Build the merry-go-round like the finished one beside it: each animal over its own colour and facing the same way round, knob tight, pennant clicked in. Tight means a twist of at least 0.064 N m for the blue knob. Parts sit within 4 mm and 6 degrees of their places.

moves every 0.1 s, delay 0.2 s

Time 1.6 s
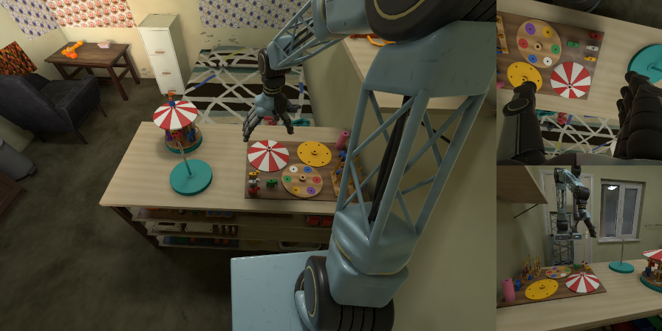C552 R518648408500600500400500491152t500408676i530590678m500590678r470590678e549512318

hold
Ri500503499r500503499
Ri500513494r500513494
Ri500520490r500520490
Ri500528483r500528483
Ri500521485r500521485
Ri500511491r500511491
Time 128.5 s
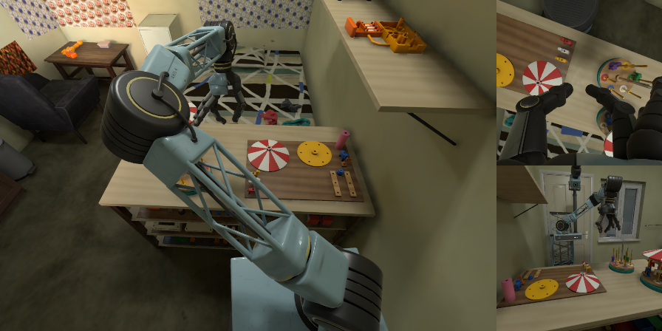C552 R487639417506597475403500476022t500476676i530625657m500522678r470625657e459559322

R561517510501501499500e514505524
R560518510e515506525
R560519509500500498500e517507527
R560519510500500498500e518508529
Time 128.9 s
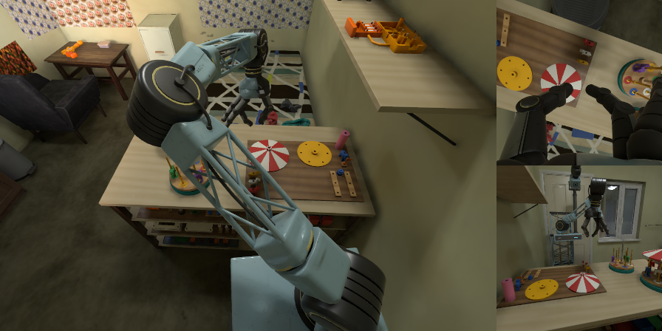C552 R513646421507597475403501478022t500476676i530625657m500522678r470625657e466560333

R560519510501501498500e520509529
R560519509e522510530
R560519509e524511530
R560519509e527512531
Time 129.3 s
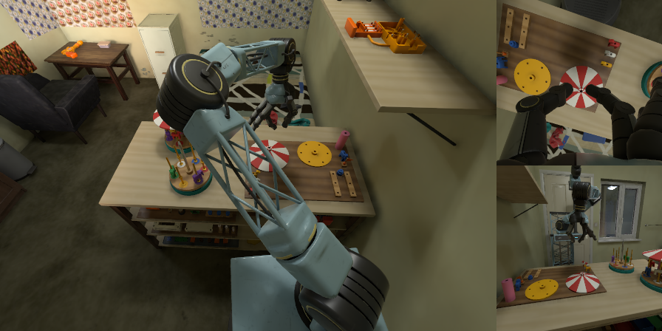C552 R539655425508597475402503478022t500476676i530625657m500522678r470625657e475564346

R561519510501501499500e529513531
R560518509e531513531
R560519509500501498500e533514530
R560519509e535516529
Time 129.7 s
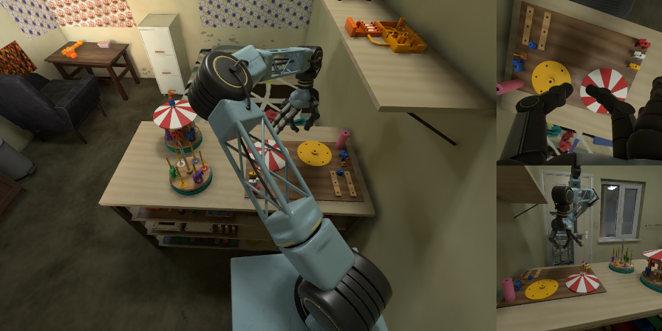C552 R564663430508597475402503479022t500476676i530625657m500522678r470625657e488569360

R560520510e537518528
R559521510e539517526
R559523509501500499500e541518525
R558525508e541520523
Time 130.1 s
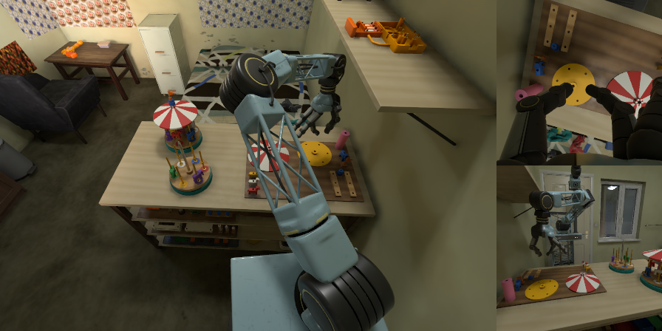C552 R590672434509596474402504480022t500476676i530625657m500522678r470625657e504577372

R555529508e541524522
R550532508e538526519
R541535507e534525516
R531535505e526523512
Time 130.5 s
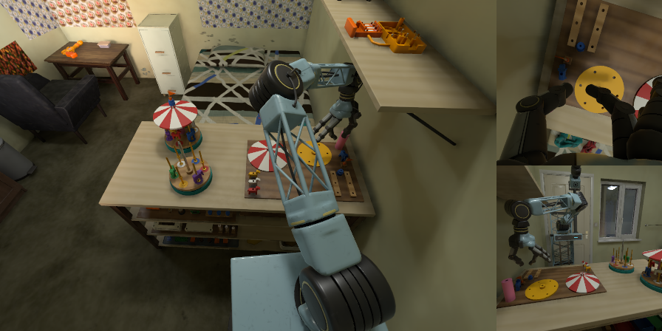C552 R613684438510596475402504480022t500476676i530625657m500522678r470625657e522587382

R519532503e516519508
R509526502e507516505
R502517501
R500509500
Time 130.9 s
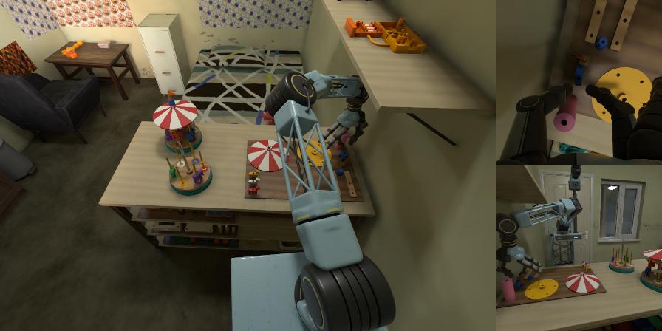C552 R623698439510596475402504480022t500476676i530625657m500522678r470625657e531596387

R500504500
R500502500
hold
hold
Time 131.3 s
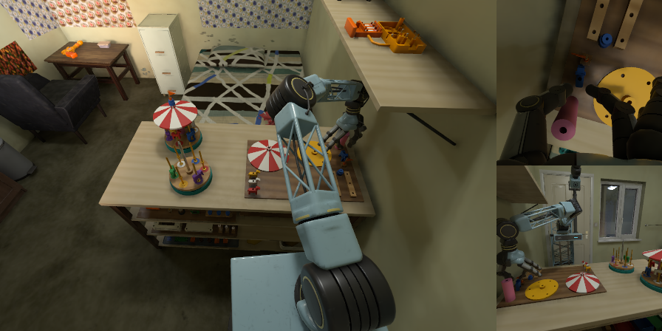C552 R623700439510596475402505480022t500476676i530625657m500522678r470625657e531597387

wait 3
R499500500
hold
hold
R500500500
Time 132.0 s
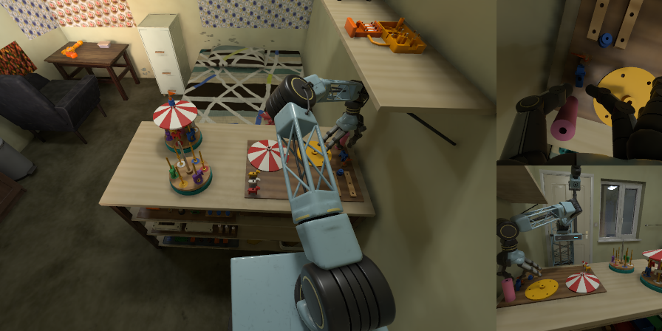C552 R623700439510596475402505480022t500476676i530625657m500522678r470625657e531597387

hold
R500501500
R500506501500501500500
R500514502500502500500
R500519501500502500500
R500519500500502500500m500499500e502513503
R500514500t500503500m500496500e502511503
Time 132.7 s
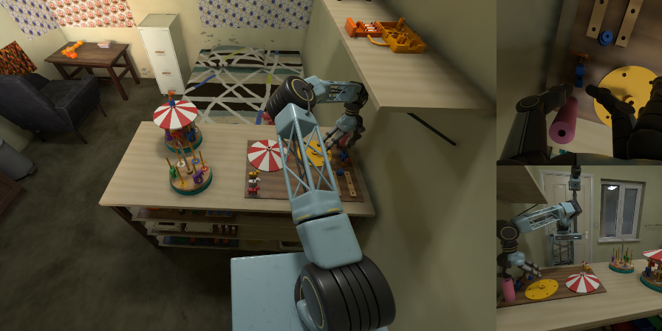C552 R623705440510596475402505482022t500476676i530625657m500522678r470625657e532600388

R500510500501501500500t500504500m500495500e500508502
R500505501t500504500m500495500e500503501
R500501500t500504500m500495500
Rt500502499i500499501m500495498r500499501
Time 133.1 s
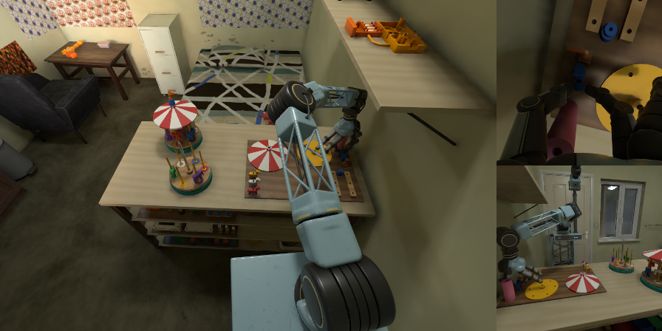C552 R623710440509596475401505484016t500479676i530625657m500519678r470625657e532604388

Rt500507497i500495505m500487494r500494505
R499494500t500512495i500493506m500479491r500493506
R496486500t500513495i500493506m500480491r500492506
R484481498500501500500t500514495i500492506m500480491r500492506
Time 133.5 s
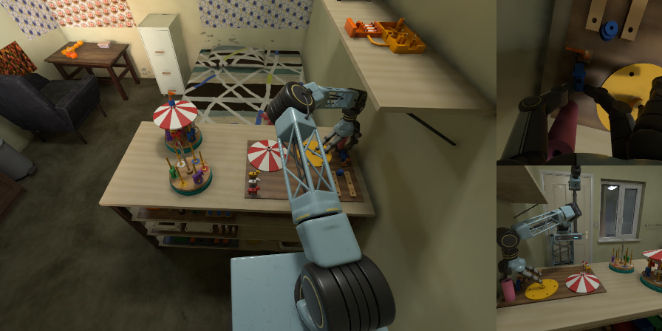C552 R623710440509597476401505484013t500480675i530622659m500516678r470622659e532603388

R469482497499503500500i500492506m500480491r500492506e475487493
R455483496499506500500t500513495i500492506r500492505e464488490
R445485495500510500500i500492505r500492505e460487488
R440486495500515501500i500492505r500492505e460486486
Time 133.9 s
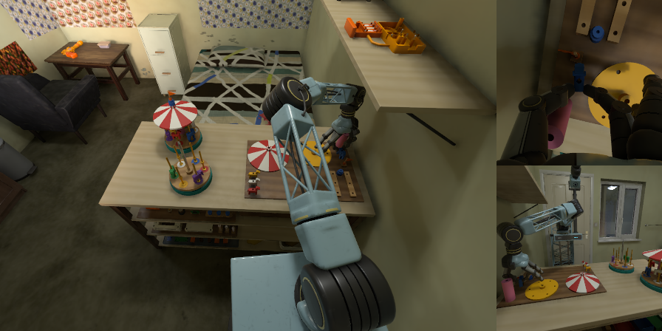C552 R614703439508597475401505486012t500481675i530613667m500516677r470612667e522597385

R440486495499519501500r500492505e464488486
R440486494499522501500i500494503r500492505e466488485
R440486494499524501500r500492504e467489484
R440486494500525501500i500496502e468489483
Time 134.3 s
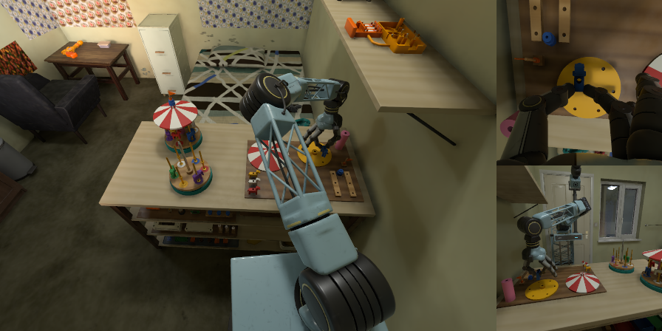C552 R588697436502597474401505510012t500481675i530604672m500516677r470602673e505591378

R440487495500525502500i500495502e469487481
R440486494500525502500e469488480
R440485494499525502500i500496502r500498501e469487478
R440487494499524501500e469488476
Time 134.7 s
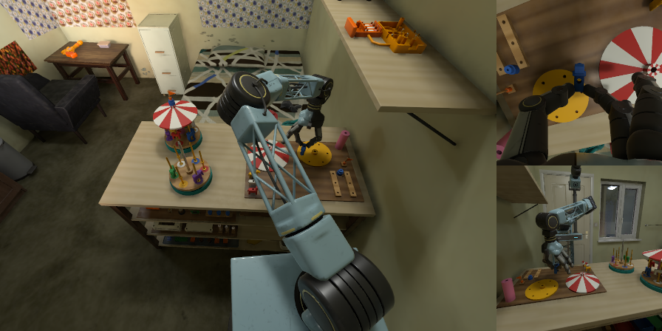C552 R562691434492597476411504545012t500481675i530598675m500516677r470596676e491586370

R440486494500524501500e468487473
R440486494500525501500e468487471
R440486494500525502500e470487470
R440487494500524502500e469488467
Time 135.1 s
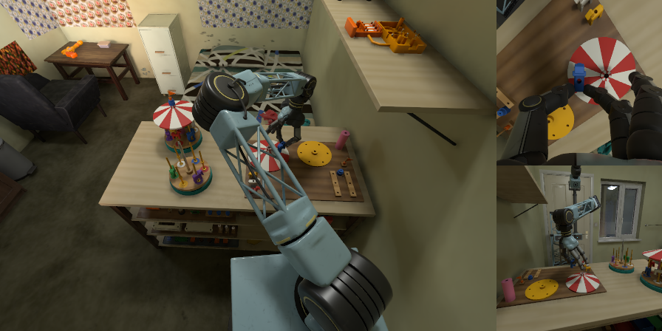C552 R536685431483597481433503574012t500481675i530595676m500516677r470595676e477580358

R440486493500524501500e469489465
R440486493500525501500e469490463
R440486494501525501500e470492461
R440486494501524501500e472492459
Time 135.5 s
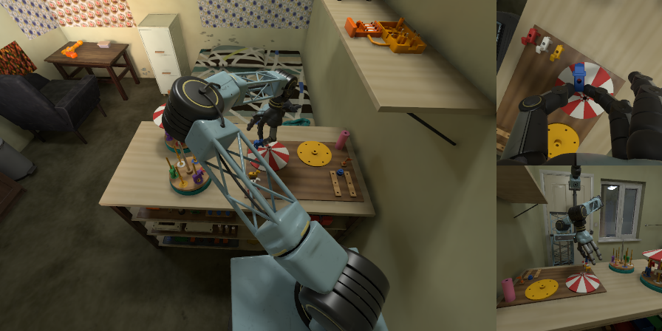C552 R510679428477597489464502593012t500481675i530595676m500516677r470594676e463576343

R439486493500524501500e473494458
R439486494500523500500e474496458
R439486494500520500500e476498459
R439486494501516501500e479500462
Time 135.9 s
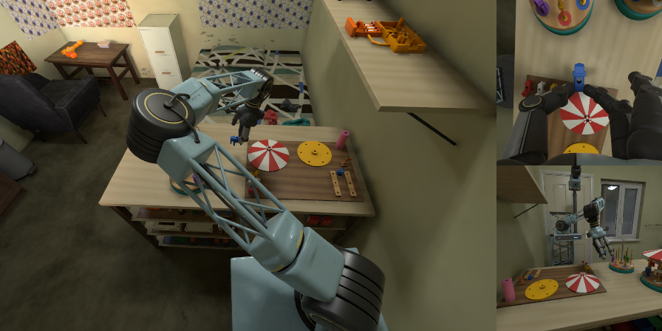C552 R484673426475597499500501600012t500481675i530595676m500516677r470594677e452573325

R440486493501512501500e482501466
R442487494500507501500e486502471
R444488495500503501500e489502477
R451491496e492503483
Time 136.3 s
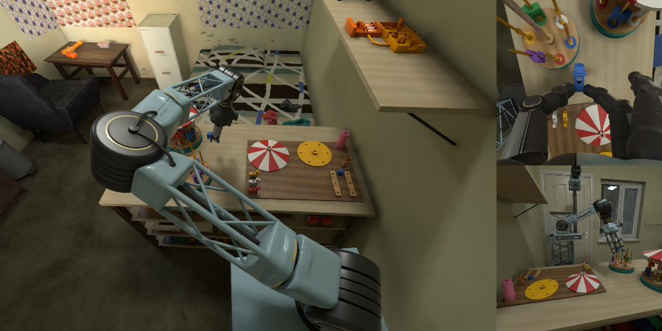C552 R458667423475597505522500598012t500481675i530595676m500516677r470594677e444574310

R459495496e494503488
R472503497e495505492
R484510499
R493512500
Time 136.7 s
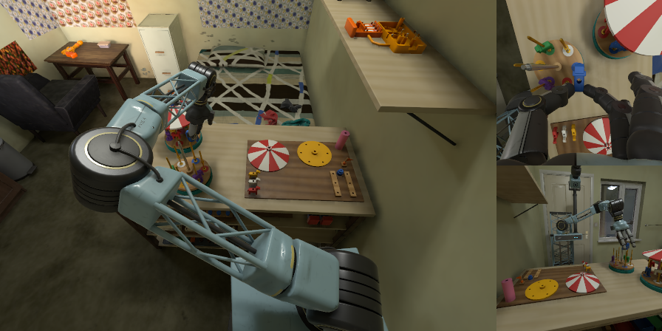C552 R438664421475597505523501597012t500481675i530595676m500516677r470594677e441576304

R498510500
R501506500
R501503500
R501501500
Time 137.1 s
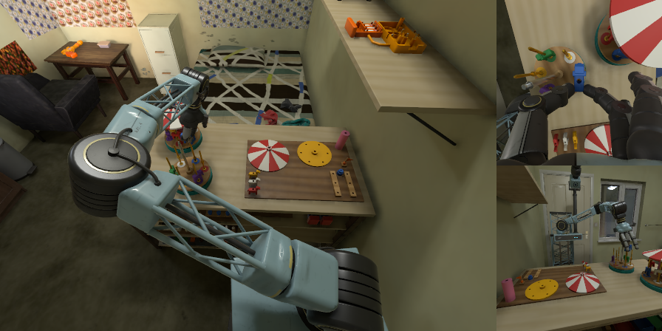C552 R435669421475597505523501597012t500481675i530595676m500516677r470594677e440578305

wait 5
R501500500
hold
hold
hold
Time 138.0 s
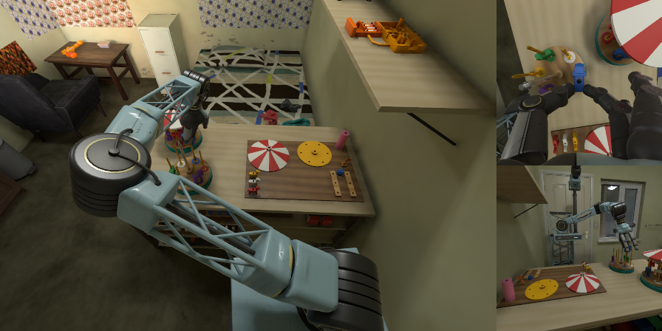C552 R436670421474597505523501597012t500481675i530595676m500516677r470594677e440578305

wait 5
R501501500500501500500
R503502500499502500500
R503503499498503500500
R503503499498503500500
R502504499498502500500
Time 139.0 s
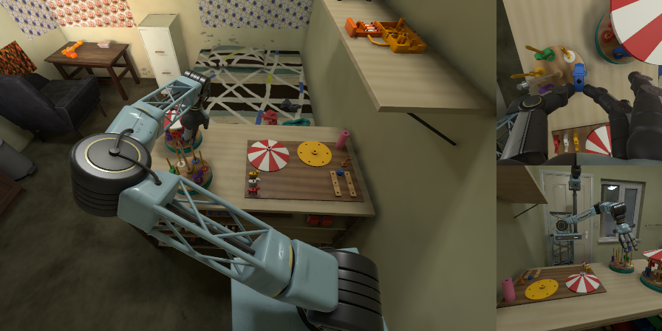C552 R436670420475597505526502597012t500481675i530595676m500516677r470594677e440578305

R502505499
R501506500e498506501
R500506500
R499504500
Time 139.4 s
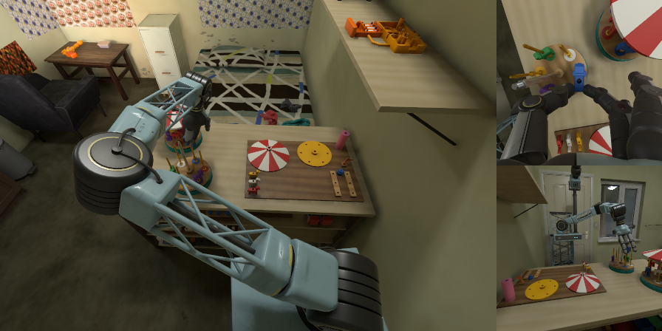C552 R437672420475597504528504596012t500481675i530595676m500516677r470594677e440579306

hold
hold
R500510499
R501521499
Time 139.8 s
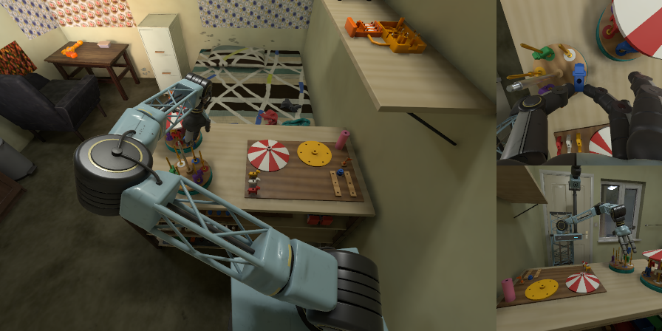C552 R437673420475597504527504596012t500481675i530595676m500516677r470594677e440580306

R501529500e495515504
R500531500e494519504
R500532500e495518504
R501532499501500501500e496516504
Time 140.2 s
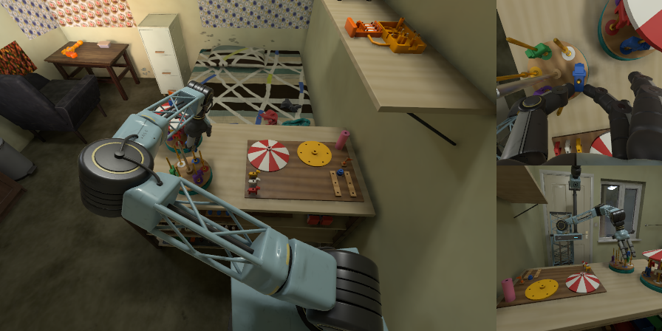C552 R437685420475597503527504596012t500481675i530595676m500516677r470594677e438586308

R501527500e497513504
R500523499e498512504
R500515500500500500500
R501508500t500510496i500499500m500485494
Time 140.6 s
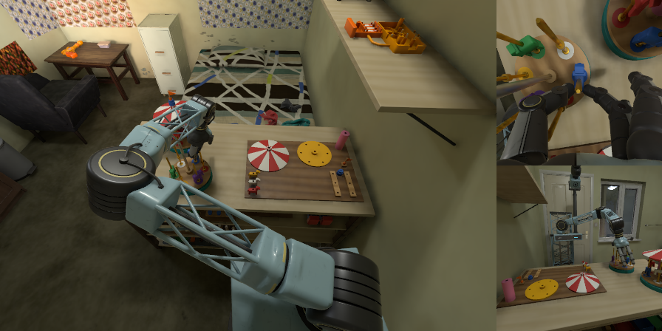C552 R437697420474596504527503596012t500481675i530595676m500516677r470594677e437592310

R501503500t500503499i500499500m500495498
R500501499500499500500t500499500i500501500m500501500
Ri500501500
Rt500499500
